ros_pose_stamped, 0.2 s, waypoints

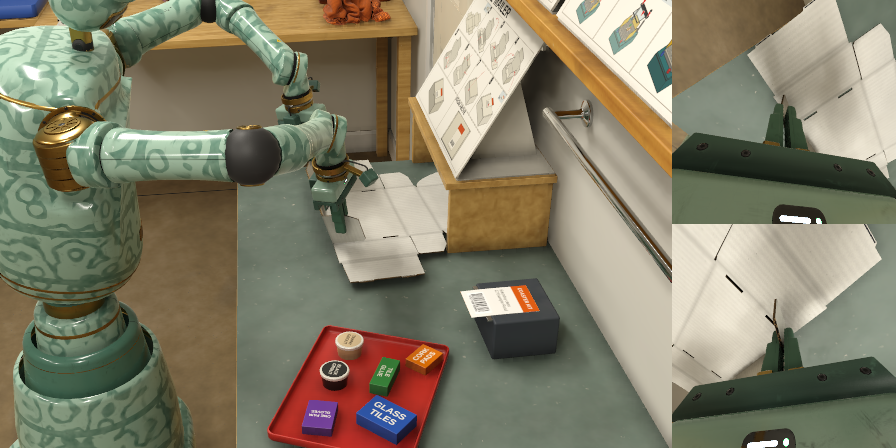R 552 -113 63, 13 9 -99, -49 -86 -14, 4. L 533 199 70, 18 -4 -98, 69 -70 16, 5. Base. Camera 337 -1616 933, 12 86 -50, 99 -15 -3
right_pose: {position: {x: 0.5517, y: -0.1127, z: 0.0627}, orientation: {x: -0.963, y: 0.258, z: -0.054, w: 0.060}}
right_gripper: {position: 0.0037}
left_pose: {position: {x: 0.5332, y: 0.1988, z: 0.0699}, orientation: {x: 0.920, y: 0.381, z: 0.077, w: 0.054}}
left_gripper: {position: 0.0047}
base: {forward: 0.0000, left: 0.0000, turn_left: 0.000}

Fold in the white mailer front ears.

right_pose: {position: {x: 0.5665, y: -0.0932, z: 0.0652}, orientation: {x: -0.986, y: 0.140, z: -0.084, w: 0.046}}
right_gripper: {position: 0.0004}
left_pose: {position: {x: 0.5447, y: 0.1788, z: 0.0664}, orientation: {x: 0.962, y: 0.258, z: 0.089, w: 0.029}}
left_gripper: {position: 0.0045}
base: {forward: 0.0001, left: -0.0001, turn_left: 0.000}
